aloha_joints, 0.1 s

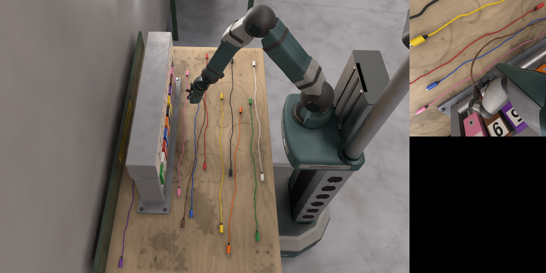R joints 24 40 118 -7 -127, 532 -247 103, 45 -72 -53, 13 64 -76, 3, tips 18 33 106, 18 57 108, 6 45 63. Torso joints 703. Base. Camera 433 794 1340, 2 -54 -84, -100 -3 0
[0.414, 0.701, 2.067, -0.125, -2.219, 0.03, 0.018, 0.033, 0.106, 0.018, 0.057, 0.108, 0.006, 0.045, 0.063, 0.703, 0.000, 0.000, 0.000]

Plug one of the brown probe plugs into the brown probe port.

[0.414, 0.698, 2.039, -0.075, -2.339, 0.00, 0.018, 0.039, 0.103, 0.019, 0.051, 0.105, 0.006, 0.045, 0.063, 0.703, 0.000, 0.000, 0.000]
